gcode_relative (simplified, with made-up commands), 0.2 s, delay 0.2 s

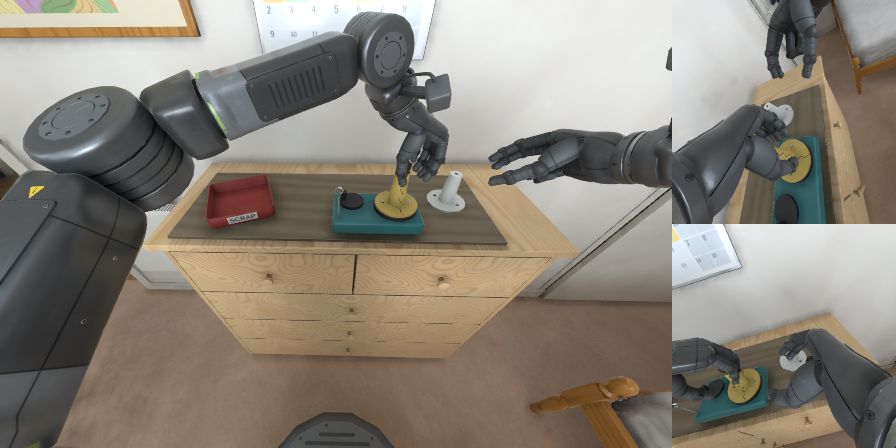R 491 -279 197, 36 67 -65, 88 -47 0, 56, tips 15 11 124, 24 82 125, 6 82 125, -10 40 66, -21 39 60. L 516 -147 167, 1 0 -100, -41 91 0, 36, tips 16 -21 124, 21 -72 125, 4 -72 125, -13 -73 122, -28 -75 109. Base. Camera 142 -4 398, 72 1 -69, 1 -100 -1

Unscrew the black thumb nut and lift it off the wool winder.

T1 G91 G1 X0.9 Y-1.2 Z-0.8 A0.0 B0.0 C0.0 S56.1
T2 G91 G1 X28.7 Y4.5 Z-1.1 A0.3 B0.1 C-0.5 S35.6
M100 (base) 0.1 -0.2 0.0
